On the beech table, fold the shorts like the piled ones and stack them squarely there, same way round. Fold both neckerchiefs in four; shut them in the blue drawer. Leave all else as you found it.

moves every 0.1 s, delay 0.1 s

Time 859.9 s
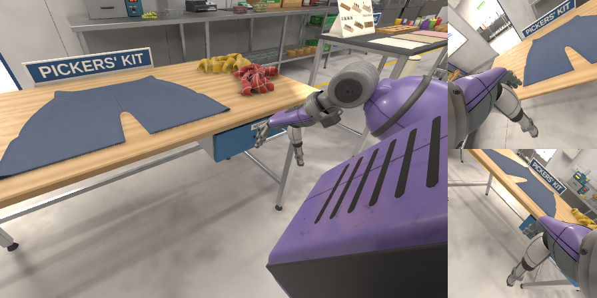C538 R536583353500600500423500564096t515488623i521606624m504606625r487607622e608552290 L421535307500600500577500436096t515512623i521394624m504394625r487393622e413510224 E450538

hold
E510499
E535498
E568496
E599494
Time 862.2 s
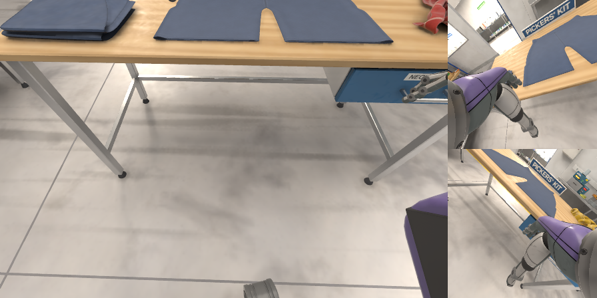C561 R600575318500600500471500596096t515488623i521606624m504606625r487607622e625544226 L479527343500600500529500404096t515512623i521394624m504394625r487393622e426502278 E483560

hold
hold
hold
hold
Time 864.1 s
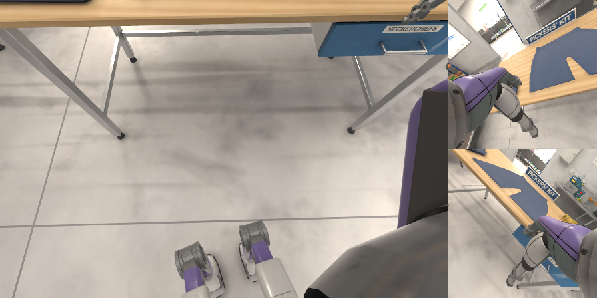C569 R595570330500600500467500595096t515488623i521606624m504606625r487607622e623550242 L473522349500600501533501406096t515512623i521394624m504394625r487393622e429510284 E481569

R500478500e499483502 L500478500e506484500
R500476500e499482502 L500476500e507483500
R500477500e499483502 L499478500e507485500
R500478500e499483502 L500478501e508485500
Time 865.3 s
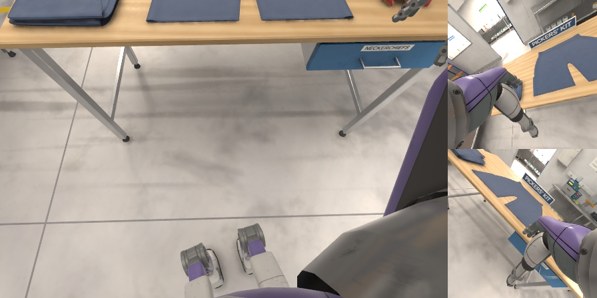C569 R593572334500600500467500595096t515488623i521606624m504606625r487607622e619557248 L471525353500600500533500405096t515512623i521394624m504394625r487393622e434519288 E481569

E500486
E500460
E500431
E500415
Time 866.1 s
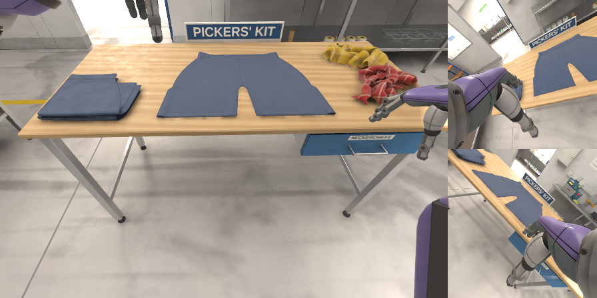C548 R593579328500600500467500594096t515488623i521606624m504606625r487607622e620563242 L471531347500600500533500406096t515512623i521394624m504394625r487393622e434526282 E481547

hold
hold
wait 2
R495500503500499500500t500502501i500498501m500497500r500497500 L499502497500502500500t500498501i500502501m500503500r500503500
R490501505500498500500t500508501i500492501m500492500r500492500 L498505493500505500500t500492501i500508501m500508500r500508500e488503496
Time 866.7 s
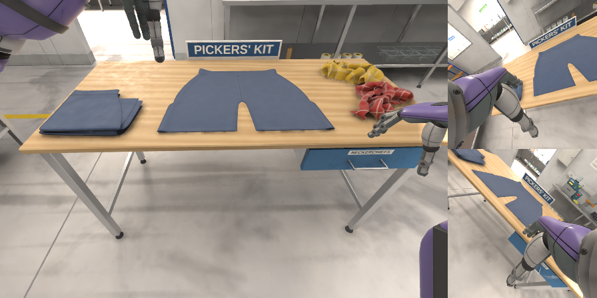C546 R593579328500600500467500594096t515488623i521606624m504606625r487607622e620564242 L471532347500600500533500406096t515512623i521394624m504394625r487393622e434527281 E481545

R485501508500496500500t500511501i500489501m500488500r500488500 L497509490500508500500t500489501i500511501m500512500r500512500e481503493
R481501511500495500500t500512500i500487500m500488500r500488500 L497511488500510500500t500488500i500513500m500512500r500512500e477502491
R476502514500494500500t500512500i500489500m500488500r500488500 L497514485500512500500t500488500i500511500m500512500r500512500e473505488
R472502515500494500500t500504500i500499500m500499500r500494500 L496516482500514500500t500496500i500502500m500501500r500506500e471506486
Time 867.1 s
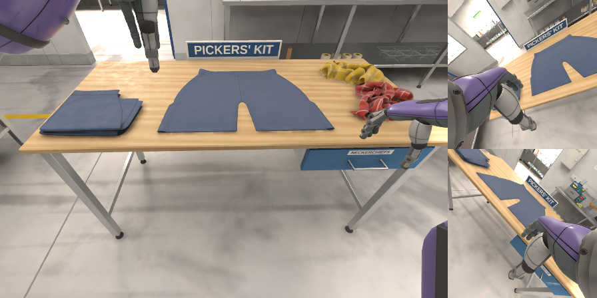C546 R587580331500600500462500593080t515499624i521593626m504594625r488594622e620562246 L470535343500600500523500403079t515501624i521407625m504406625r488405622e427528279 E481545

R468502517500493500500t501518500i500491500m500494500r500494500 L495518479500516500500t500482500i500509500m500506500r500506500e471508484
R464502519500492500500t500504500i500496500r500497500 L494521477499518500500t500496500i500504500e471514482
R464502520501491501500 L494520477499518499500t500489500i500506500m500504500
R464503520501491501500m500498500r500499500 L495520477499518499500t500504500i500499500m500502500
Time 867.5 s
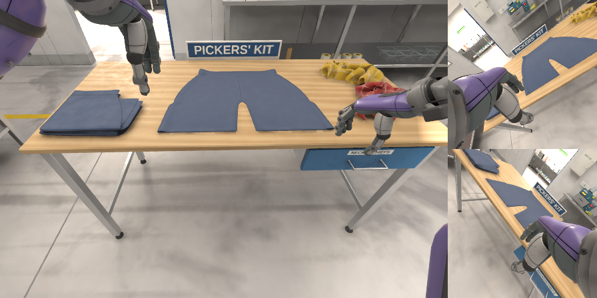C546 R574581338501600499453501588057t516514625i521584626m504587625r488586622e622553256 L468543335499600501500501400056t515486625i521416626m504413625r488414622e415533272 E481545

R464503520500491501500 L495520477500518500500i500499500
R464502520500492500500 L495521478500518500500
R464502520501492500500 L494521477499518500500
R464502520501491500500e474437538 L494521477499518500500
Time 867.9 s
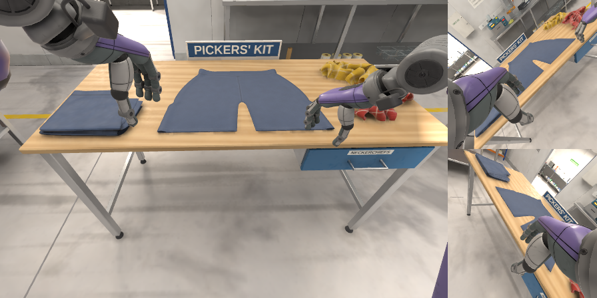C546 R559582346500600499442501582061t515509624i521584626m504585625r488585622e621532270 L466552325499600501474501403059t515490625i521416626m504415625r488415622e406541264 E481545

R464503521500491501500e468457539 L494521476500518500500
R463503521500491501500e467472536 L495520477500518500500e487521478
R463502520501491501500 L495520477499519500500
R462503520501491501500 L495522477499519500500
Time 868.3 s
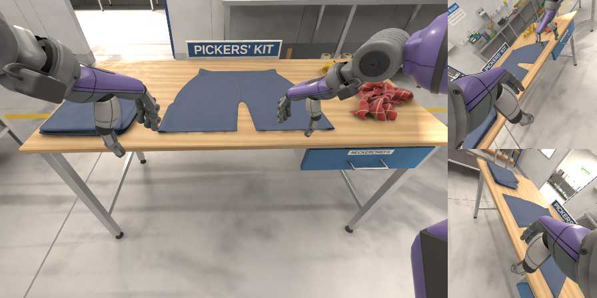C546 R546583354501600499434501575061t515509624i521585626m504585625r488585622e608511286 L464559316499600501453500412060t515490625i521416626m504415625r488415622e399549255 E481545

R463503520500492501500 L494521477499518500500
R464502520500492500500 L494520477499517499500
R464502520501491500500 L495521477500518499500
R464503520501491501500 L495520477500518500500
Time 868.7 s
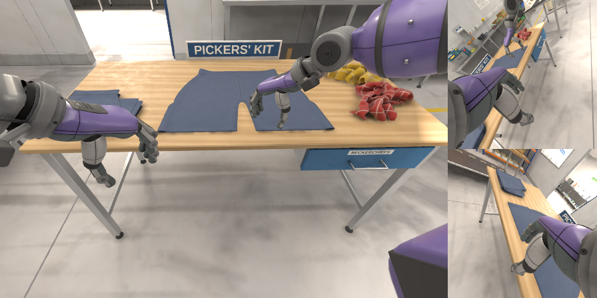C546 R530584362500600499425501566061t515509624i521585626m504585625r488585622e594508299 L462568306499600500431500428060t515490625i521416626m504415625r488415622e395555245 E481545

R464503520500492501500 L494521477500518500500
R465503520500492500500 L494520477499518500500
R466503518501492500500 L495519478499517500500
R469502516501493500500 L496518481500516500500
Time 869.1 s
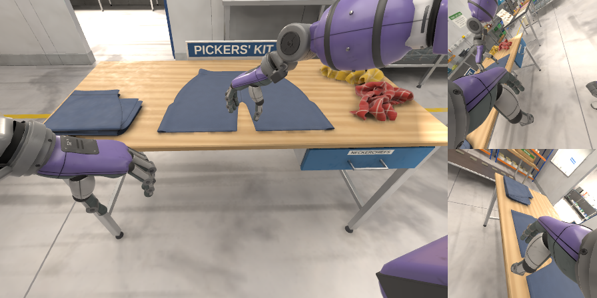C546 R513586372500600499416501554061t515509624i521585626m504585625r488585622e581513308 L459578295500600500413500451060t515490625i521416626m504415625r488415622e391559236 E481545

R475502514500494501500 L496515484500513500500
R479501512500495501500 L497512486500511500500
R484501510501496500500 L497509489500508501500
R488501507501497500500 L498507492499506500500
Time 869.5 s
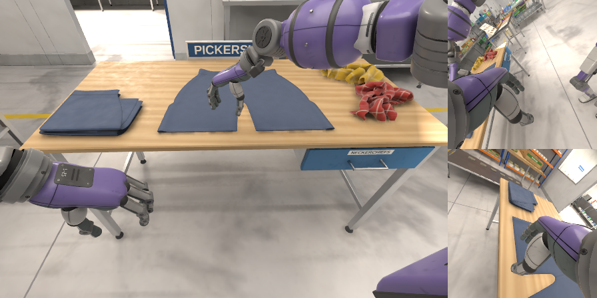C546 R502587378500600499411500546061t515509624i521585626m504585625r488585622e569519313 L458585288500600501405500470060t515490625i521416626m504415625r488415622e390561230 E481545

R493501504 L499504495
L500502499500501500500
hold
hold
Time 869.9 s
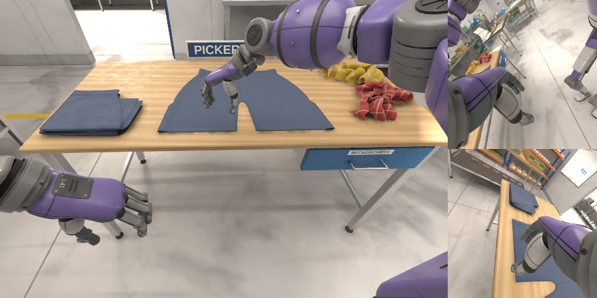C546 R499587380500600500410500544061t515509624i521585626m504585625r488585622e565521315 L457587286500600500403500475060t515490625i521416626m504415625r488415622e390561228 E481545

hold
R501499500
R505497501501500499500
R511495503503500499500
R516493504504499499500
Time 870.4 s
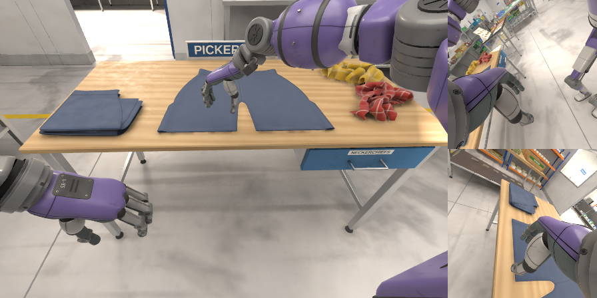C546 R499586380500600501410500544061t515509624i521585626m504585625r488585622e565520314 L457587286500600500403500476060t515490625i521416626m504415625r488415622e390561228 E481545

R522491505506499499500e517491495
R527488506507499499500e519488492
R532486505508499499500e523486490
R537484504509499499500e529488487
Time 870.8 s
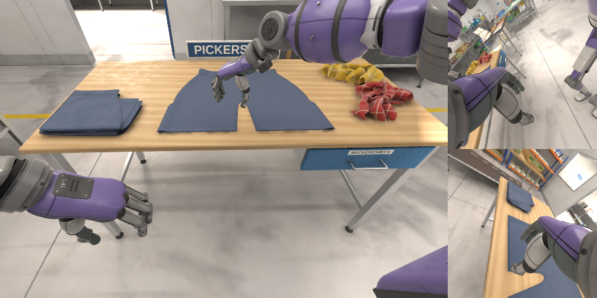C546 R508583382502600509410498542061t515509624i521585626m504585625r488585622e572517312 L457587286500600500403500476060t515490625i521416626m504415625r488415622e390561228 E481545

R541485501510499499500e533489484
R543484499511498500500e535489481
R543486495511498500500e537492477
R542487491511498501500e539497474
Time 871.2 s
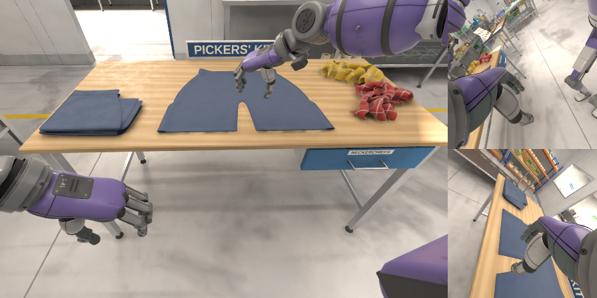C546 R522577384502598521409493541061t515509624i521585626m504585625r488585622e586511305 L457586286500600500403500476060t515490625i521416626m504415625r488415622e390561228 E481545

R540490486511498502500e539500471
R536492481512498503500e540505467
R528495477512497505500e539511464
R520496473513496507500e537519463
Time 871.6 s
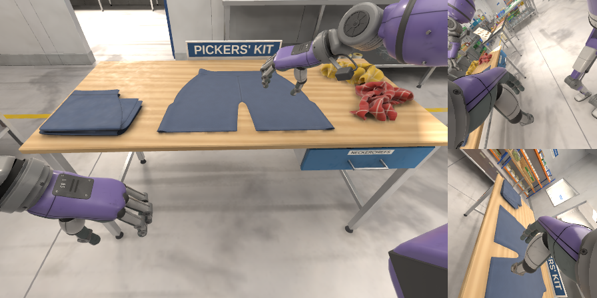C546 R541571379499592540408483535061t515509624i521585626m504585625r488585622e602511293 L457587286500600500403500475060t515490625i521416626m504415625r488415622e390561228 E481545

R509497469513495510500e534527462
R497498467514495512500e528536464
R488496467514495513500e524543465
R486494472512497514500e515546470
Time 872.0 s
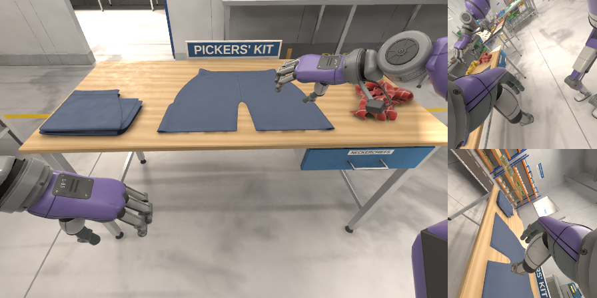C546 R545569367484581557410465524061t515509624i521585626m504585625r488585622e617522277 L457587286500600500403500475060t515490625i521416626m504415625r488415622e390561228 E481545

R494498484507500513500e508547476
R505507499499503510500e501543487
R511516509492504508500e495539496
R512525513487504506500e492535502
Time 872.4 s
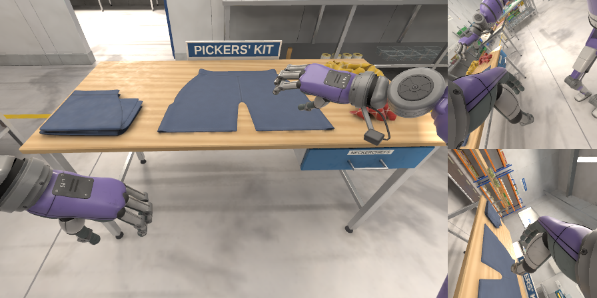C546 R542568360470570565417447519061t515509624i521585626m504585625r488585622e621541267 L457586286500600501403500475060t515490625i521416626m504415625r488415622e390561229 E481545

R506526514486503506500e488531508
R498526513486502505500e485528513
R489525512485500504500e482526517
R481524511485499503500e479523521
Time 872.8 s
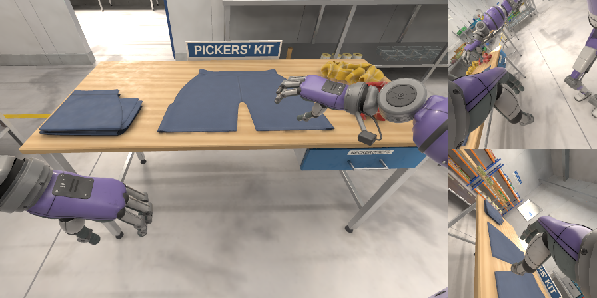C546 R544579365466579551423445533061t515509624i521585626m504585625r488585622e616555270 L457586286500600501403500475060t515490625i521416626m504415625r488415622e390561228 E481545

R475521510486498502500
R470518509487497501500
R466514508487496499500
R464510508488495497500
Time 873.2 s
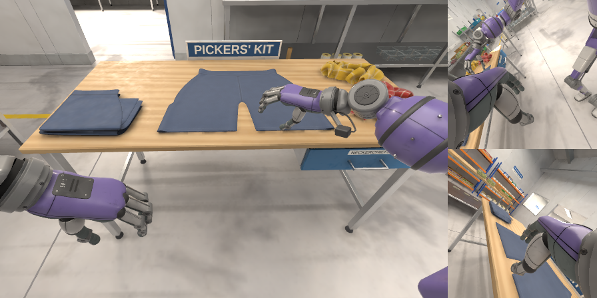C546 R534589368462587532424451542061t515509624i521585626m504585625r488585622e606564280 L457586286500600500403500475060t515490625i521416626m504415625r488415622e390561228 E481545

R464506507489495496500e471500530
R464503506490495495500e471495529
R466499505491496493500e472492528
R468496505492496492500e471490527
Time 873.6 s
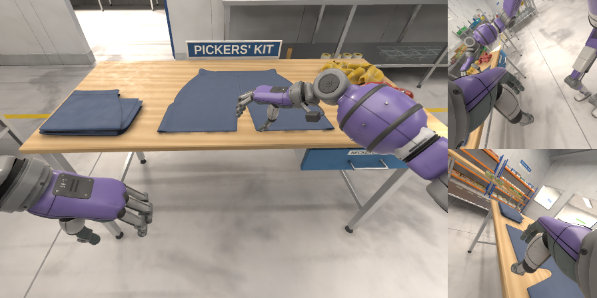C546 R519593371465593515418462544061t515509624i521585626m504585625r488585622e594565292 L457587286500600500403500476060t515490625i521416626m504415625r488415622e390561228 E481545

R471494505494497491500e473487524
R475491505496498491500e475484522
R478490505496498491500e476483520
R482489505497499491500e478483517
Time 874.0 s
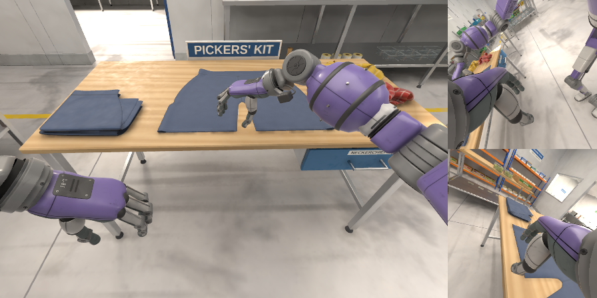C546 R507591372477597504412477543061t515509624i521585626m504585625r488585622e582560303 L457587286500600500403500476060t515490625i521416626m504415625r488415622e390561228 E481545

R484489505498500491500e480483515
R488489504499500491500e483484512
R490489504499500492500e485485510
R492489504500501493500e487486508
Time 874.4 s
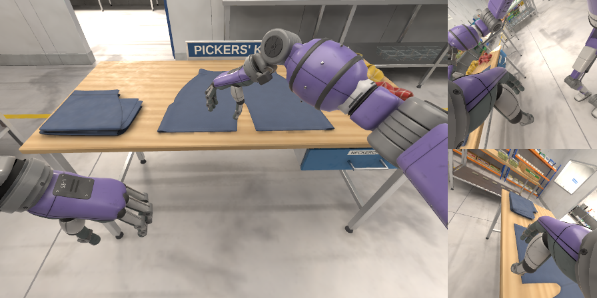C546 R501586374490599500410491542061t515509624i521585626m504585625r488585622e573553309 L457587286500600500403500475060t515490625i521416626m504415625r488415622e390561228 E481545

R494491503500501494500e490489505
R496493502500501496500e493491504
R498496502500501497500
R499497501
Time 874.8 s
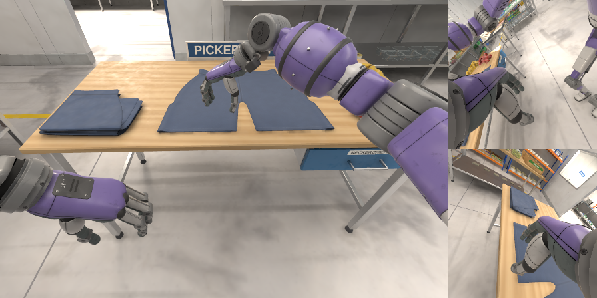C546 R498582375498600500410499544061t515509624i521585626m504585625r488585622e569548312 L457587286500600500403500476060t515490625i521416626m504415625r488415622e390561228 E481545

hold
hold
hold
B502499500
B507497501
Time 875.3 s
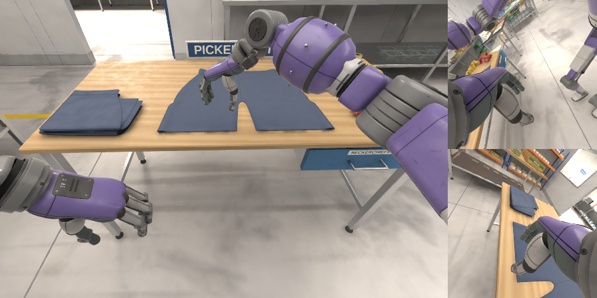C546 R498582376500600500410500544061t515509624i521585626m504585625r488585622e568547313 L457587286500600500403500475060t515490625i521416626m504415625r488415622e390561228 E481545

B515494502
B523491503
B531488504
L500500501 B539484505
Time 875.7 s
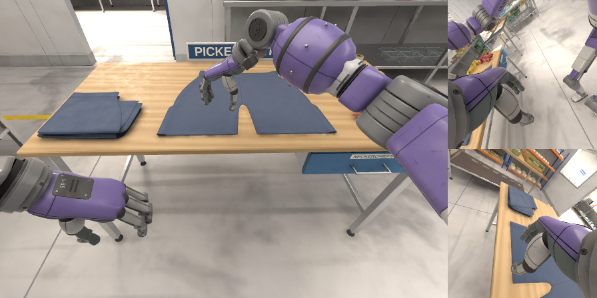C545 R498581376500600500410500544061t515509624i521585626m504585625r488585622e568547313 L457586286500600501403500475060t515490625i521416626m504415625r488415622e390561229 E481545

B546481506
B551480507
B555478507
B560476508
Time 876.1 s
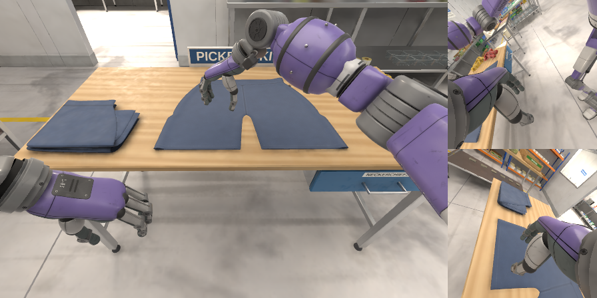C546 R498582376500600500410500544061t515509624i521585626m504585625r488585622e568547316 L457586286500600501403500475060t515490625i521416626m504415625r488415622e390561231 E481545

B562475508
B566474509
B568473509
B569473509
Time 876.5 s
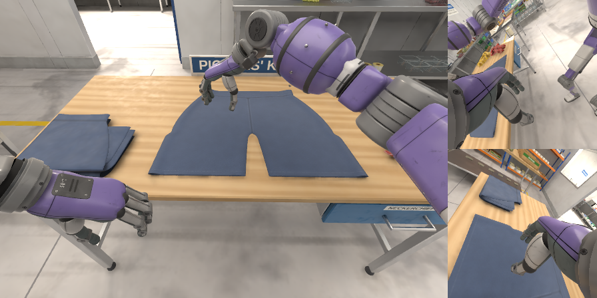C546 R498582376500600500410500544061t515509624i521585626m504585625r488585622e568547313 L457586286500600501403500475060t515490625i521416626m504415625r488415622e390561229 E481545

B567473509
B565474509
B561475508
B558477507
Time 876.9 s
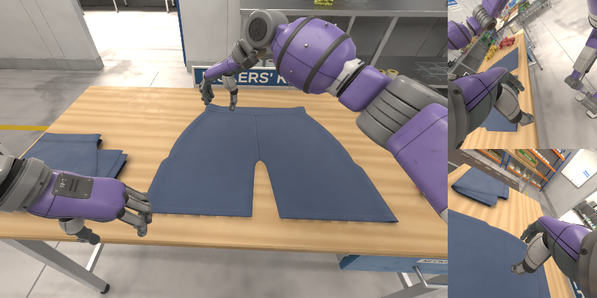C546 R498582376500600500410500544061t515509624i521585626m504585625r488585622e568547312 L457586286500600500403500475060t515490625i521416626m504415625r488415622e390561228 E481545

B555478507
B549480507
B543483506
B537485505
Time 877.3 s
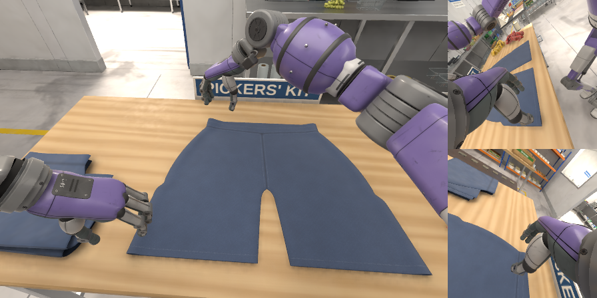C546 R498582376500600499410500544061t515509624i521585626m504585625r488585622e568547312 L457586286500600500403500475060t515490625i521416626m504415625r488415622e390561228 E481545

B529488503
B521491503
B513495502
hold
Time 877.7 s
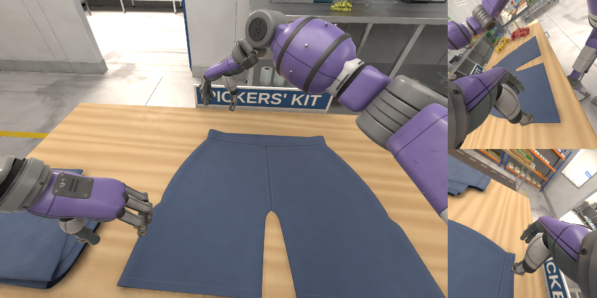C546 R498582376500600500410500544061t515509624i521585626m504585625r488585622e568547312 L457586286500600500403500476060t515490625i521416626m504415625r488415622e390561228 E481545

hold
hold
hold
hold
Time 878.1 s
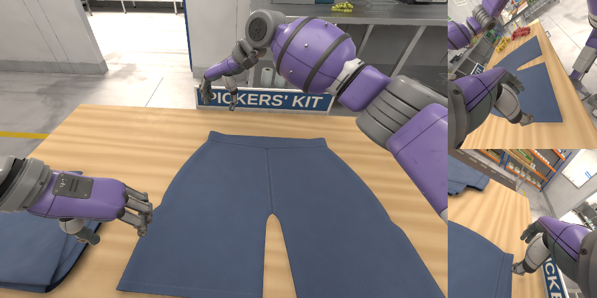C546 R498582376500600500410500544061t515509624i521585626m504585625r488585622e568547313 L457586286500600500403500476060t515490625i521416626m504415625r488415622e390561229 E481545

hold
hold
hold
R499508501500499500500 L500507499500502500500
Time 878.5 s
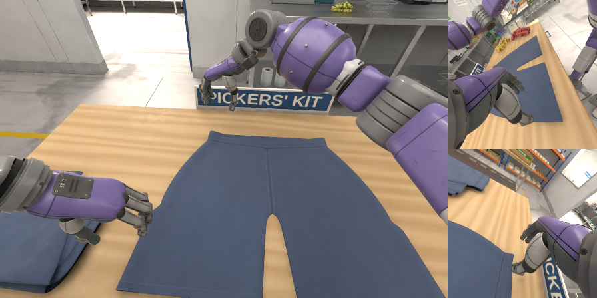C546 R498582376500600500410500544061t515509624i521585626m504585625r488585622e568547313 L457586286500600500403500475060t515490625i521416626m504415625r488415622e390561228 E481545

R498517502500497500500 L499515497500504500500
R497527503500495500500 L499523496500506500500
R496532504500495500500 L499528495500508500500
R496535504500494500500 L499530494500509500500
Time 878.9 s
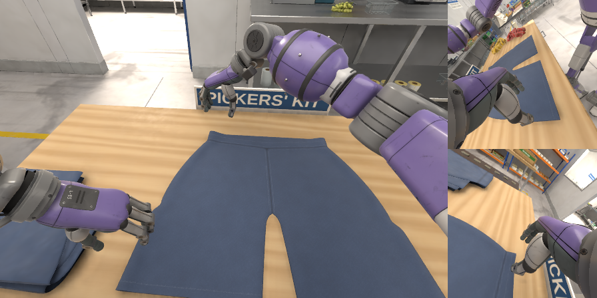C546 R497590377500600500408500539061t515509624i521585626m504585625r488585622e566549312 L457593285500600500402500482060t515490625i521416626m504415625r488415622e390563227 E481545

R496535504500494500500 L499530494500509500500
R496535504501494500500 L499530494500509500500
R496534504501494500500 L499529494500508500500
R497528504500495500500 L499525496500507500500
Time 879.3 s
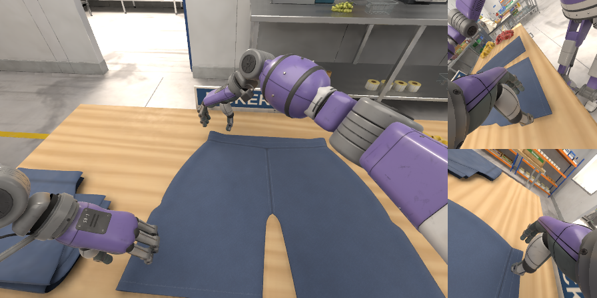C546 R496603378500600500405500532061t515509624i521585626m504585625r488585622e560555312 L457605282500600500400500494060t515490625i521416626m504415625r488415622e392568224 E481545

R497522502500497500500 L499519497500505500500
R498512501 L500510498500503500500
L500503499
hold
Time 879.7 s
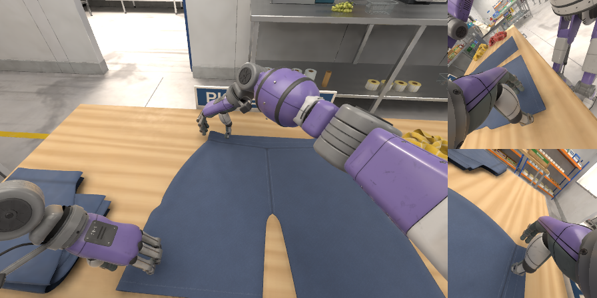C546 R495612379500600500404500528061t515509624i521585626m504585625r488585622e554558311 L456613281500600500400500502060t515490625i521416626m504415625r488415622e393570223 E481545

L500500500
hold
R500501501 L500501500
R501502500 L500502500
R500503500 L500503500
R500503500
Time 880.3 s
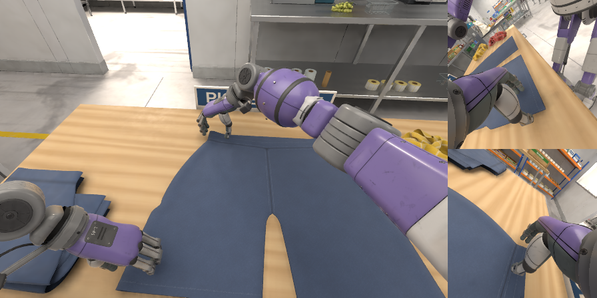C546 R495612379500600500404500528061t515509624i521585626m504585625r488585622e554558311 L456613281500600500400500501060t515490625i521416626m504415625r488415622e393570223 E481545

R500503500 L500502500
R500503500 L500503500
R500503500 L500503500
R500503500500499500500 L500502500
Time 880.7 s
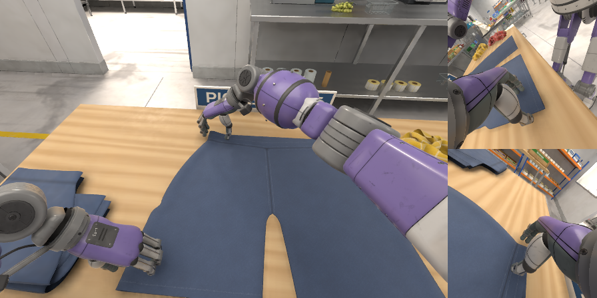C546 R495614379500600500404500528061t515509624i521585626m504585625r488585622e553558311 L456614281500600500400500501060t515490625i521416626m504415625r488415622e393571223 E481545

R500503500 L500502500
R499503500 L500503500
R500503500 L500503500
R500503500 L500503500
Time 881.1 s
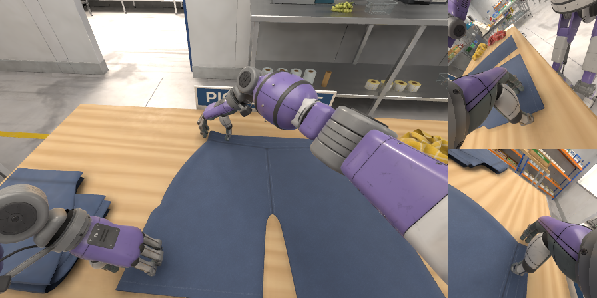C546 R495615379500600500404500527061t515509624i521585626m504585625r488585622e552559311 L456615281500600500400500501060t515490625i521416626m504415625r488415622e393571223 E481545

R500503500 L500502500
R500503500 L500502500
R500503500 L500502500
R500503500 L500503500
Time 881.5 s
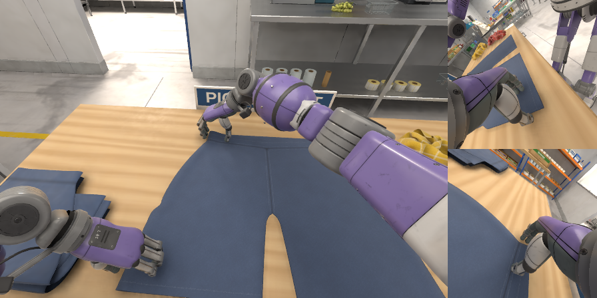C546 R495616379500600500404500527061t515509624i521585626m504585625r488585622e552559311 L456616281500600500400500501060t515490625i521416626m504415625r488415622e394572222 E481545

R500503500 L500503500
R500503500 L500503500
R500503500 L500502500
R500503500 L500502500
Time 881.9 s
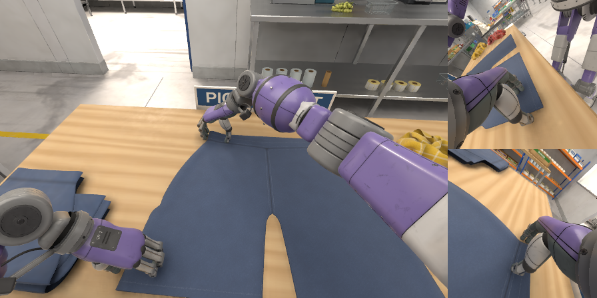C546 R495618379500600500404500527061t515509624i521585626m504585625r488585622e551559311 L456618281500600500400500501060t515490625i521416626m504415625r488415622e394572222 E481545

R500503500 L500503500
hold
R500502500 L500502500
hold
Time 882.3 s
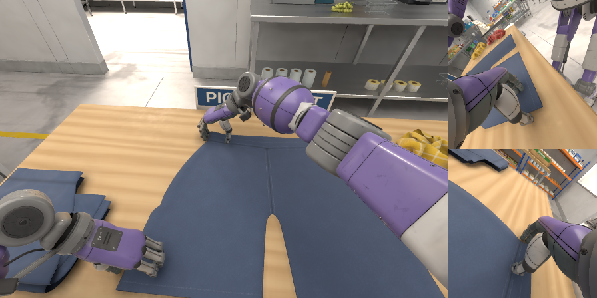C546 R495618379500600500404500527061t515509624i521585626m504585625r488585622e551560311 L456618281500600500400500501059t515490625i521416626m504415625r488415622e394572222 E481545

hold
Rt500503500i500498500m500497500r500497500 Lt500498500i500502500m500503500r500503500
R501503500t500505500i500496500m500495500r500495500 L501501500t500495500i500505500m500505500r500505500
R502503499i500496500m500495500r500495500 L502501500r500505500
R503503499t500505500i500495500m500495500r500495500 L502501500t500496500i500505500m500505500r500505500
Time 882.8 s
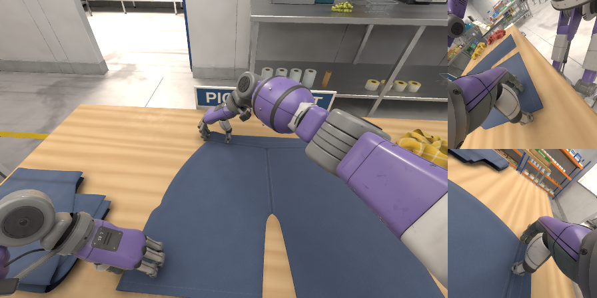C546 R495618379500600500404500527057t515510624i521582626m504581625r488581622e551560311 L457618281501600500400501501054t515487625i521418626m504418625r488418622e394572222 E481545

R503503499t500505500i500495500m500495500r500495500 L502501500t500496500i500505500m500505500r500505500
R503504499t500505500i500495500m500495500r500495500 L502502500i500505500m500505500r500505500
R503504499t500505500i500495500m500495500r500495500 L502502500t500496500i500505500m500505500r500505500
R503504499t500505500i500494500m500495500r500495500 L502503500t500496500i500505500m500505500r500505500
